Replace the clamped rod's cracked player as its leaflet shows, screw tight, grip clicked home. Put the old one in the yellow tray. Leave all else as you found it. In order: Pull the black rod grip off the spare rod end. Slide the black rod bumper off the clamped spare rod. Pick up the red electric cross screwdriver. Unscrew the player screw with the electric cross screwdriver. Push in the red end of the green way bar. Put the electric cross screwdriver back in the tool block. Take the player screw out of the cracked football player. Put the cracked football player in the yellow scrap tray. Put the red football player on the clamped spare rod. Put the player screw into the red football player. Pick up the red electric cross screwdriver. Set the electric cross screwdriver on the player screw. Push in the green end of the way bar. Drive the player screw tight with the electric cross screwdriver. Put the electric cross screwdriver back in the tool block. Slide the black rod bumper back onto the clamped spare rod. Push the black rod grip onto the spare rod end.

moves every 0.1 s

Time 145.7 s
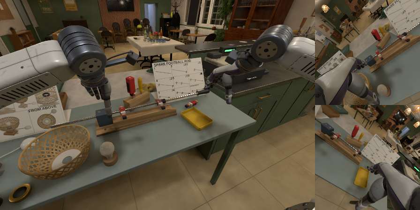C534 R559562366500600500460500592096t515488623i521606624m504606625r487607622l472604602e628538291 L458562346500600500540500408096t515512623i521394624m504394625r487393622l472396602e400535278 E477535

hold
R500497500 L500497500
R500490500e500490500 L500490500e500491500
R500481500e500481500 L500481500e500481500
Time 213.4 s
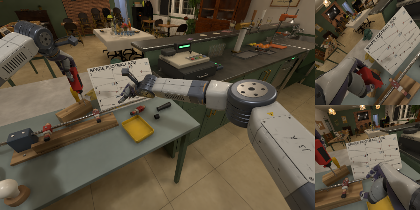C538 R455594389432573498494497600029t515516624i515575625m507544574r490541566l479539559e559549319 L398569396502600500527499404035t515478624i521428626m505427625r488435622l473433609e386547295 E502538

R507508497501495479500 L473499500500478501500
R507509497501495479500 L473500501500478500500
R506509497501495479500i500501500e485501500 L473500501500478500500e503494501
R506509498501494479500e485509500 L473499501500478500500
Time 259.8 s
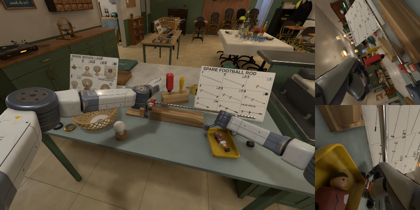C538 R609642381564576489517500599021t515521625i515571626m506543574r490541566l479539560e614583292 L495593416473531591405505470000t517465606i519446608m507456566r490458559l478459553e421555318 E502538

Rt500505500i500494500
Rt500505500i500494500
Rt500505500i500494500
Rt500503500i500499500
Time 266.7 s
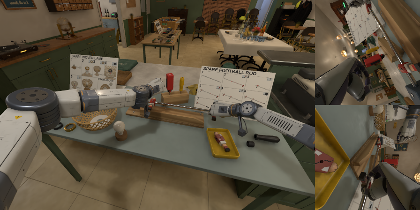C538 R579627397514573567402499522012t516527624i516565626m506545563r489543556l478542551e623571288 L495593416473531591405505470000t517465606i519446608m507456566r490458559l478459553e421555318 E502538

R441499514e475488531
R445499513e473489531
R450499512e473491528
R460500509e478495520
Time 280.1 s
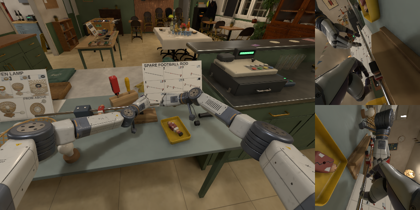C538 R512623412478570568403486482028t515517624i515577626m506543574r490540566l479539560e580579313 L474619417468524592406507466000t517465607i519446608m507456565r490458558l479459553e412578310 E502538

L500502500
L500502500
L500503500
L500502500
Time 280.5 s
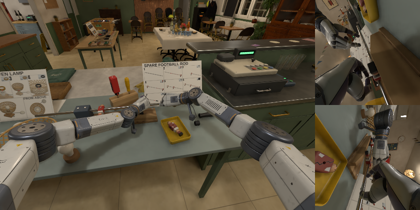C538 R512623412478570568403486482028t515517624i515577626m506543574r490540566l479539560e580579313 L474620417469524592406507466000t517465607i519446608m507456565r490458558l479459553e412579310 E502538

L500502500
L499502500
L499502500
L499502500
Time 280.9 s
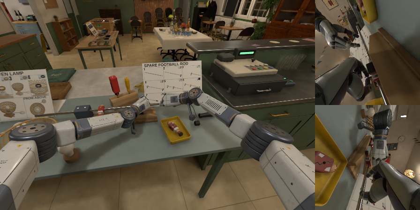C538 R512623412478570568403486482028t515517624i515577626m506543574r490540566l479539560e580579313 L474621417469524592406507466000t517465607i519446608m507456565r490458558l479459553e412579310 E502538

L499503500
L500503500
L500503500
L500503500
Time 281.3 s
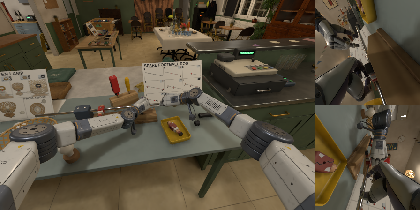C538 R512623412478570568403486482028t515517624i515577626m506543574r490540566l479539560e580579313 L474621417469524592406507466000t517465607i519446608m507456565r490458558l479459553e412580310 E502538

L500504500
L500503500
L500502500t502497498i501504498m500500501r500500501l500500501
L500500500
hold
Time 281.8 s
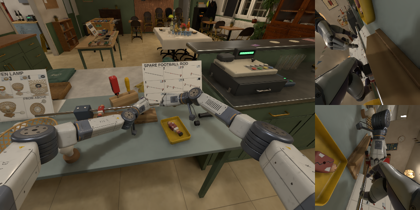C538 R512623412478570568403486482028t515517624i515577626m506543574r490540566l479539560e580579313 L474622417468524592406507466000t517465606i519446608m507456566r490458559l478459553e413581310 E502538

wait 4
L499500500t500497499i500503499
Lt500499500i500501500
Lt500501500i500499500
Lt500504501i500496500
Lt500506501i499493500
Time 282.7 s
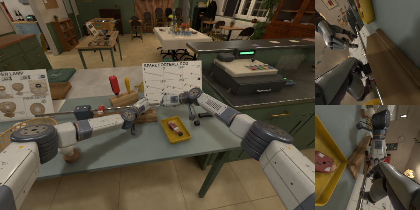C538 R512623412478570568403486482028t515517624i515577626m506543574r490540566l479539560e580579313 L473622417468524592406507466002t517467607i519444608m507456566r490458559l478459553e412581309 E502538

Lt500503500i499491500m500501504r500500502l500501502
Li499494499m500500506r500500503l500501504
Lm499500506r500499503
Lm499500504r500500502l501501504
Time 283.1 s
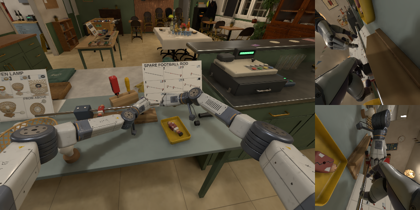C538 R512623412478570568403486482028t515517624i515577626m506543574r490540566l479539560e580579313 L473622417468524592406507466007t517469607i518437607m506456572r490458562l478460557e412581309 E502538

L500496500r500500502
L500491500
L497480498500499500500m500500501r500500502l500500501
L495472496499498499500r500501501
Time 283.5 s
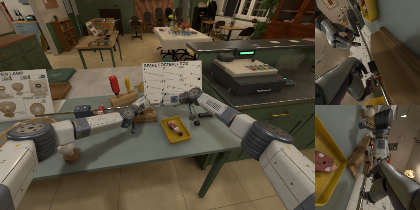C538 R512623412478570568403486482028t515517624i515577626m506543574r490540566l479539560e580579313 L473618417468524592406507465007t517469607i518437607m506457574r490458564l479461559e411579309 E502538

R501498497498503500500 L492466496498496496500
R501495494495506501500 L491469496497493493500r500501501
R503492491492510501500 L491475497496489489500
R504491489490513502500 L493480498495486487500r500501501e500487503
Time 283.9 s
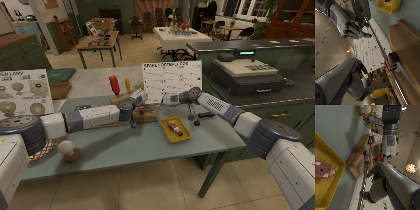C538 R513621409483575564402484492028t515517624i515577626m506543574r490540566l479539560e584577313 L469607415462531587412515455007t517469607i518437607m506457574r490459565l479461560e407572310 E502538

R504489487488515502500 L493484499494485486500
R504488485487517502500 L493484500494484486500
R505487485487517502500 L492485500494484486500
R505487485487518503500e510455501 L492484500494484486500
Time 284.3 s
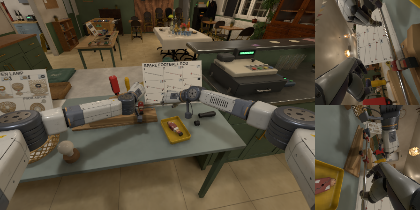C538 R515617403494584554403483516028t515517624i515577626m506543574r490540566l479539560e591564313 L466602414452546575427526437007t517469607i518437607m506457574r490460566l479461560e408568311 E502538

R505488485486518503500e504454501 L492484500494485486500e504497502
R505488485486518503500e500453500 L492485499494485486500e506494504
R505488485486517502500 L492485499494484486500
R505487486486517502500 L492484500494484486500
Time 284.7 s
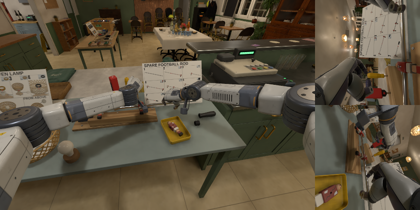C538 R518612397502592539410485541028t515517624i515577626m506543574r490540566l479539560e592547313 L463596414448561561447533422007t517469607i518437607m506457574r490460566l479461560e410566312 E502538

R505488486486518502500 L491484500494485486500
R505488486486518503500 L491484500494485486500
R505488485486517503500 L491485500495484486500
R505488486487517502500e495475496 L491485500495484486500
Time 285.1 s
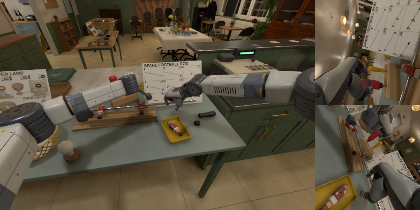C538 R520608391506598521422491562028t515517624i515577626m506543574r490540566l479539560e590536311 L460591413451574545471535411007t517469607i518437607m506457574r490460566l479461560e413564314 E502538

R505490487488516501500e495478496 L491486500494485487500
R504491489490513501500e495482497 L492486500495487488500
R503494492492510501500 L493489500496490490500
R502496495495506501500 L495493500497493493500
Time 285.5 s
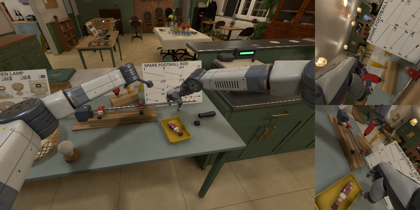C538 R522605387507599508434499575028t515517624i515577626m506543574r490540566l479539560e589529310 L457587412457584533490532406007t517469607i518437607m506457574r490460566l479461560e415562315 E502538

R501498498497503501500
hold
R500500500
hold
hold
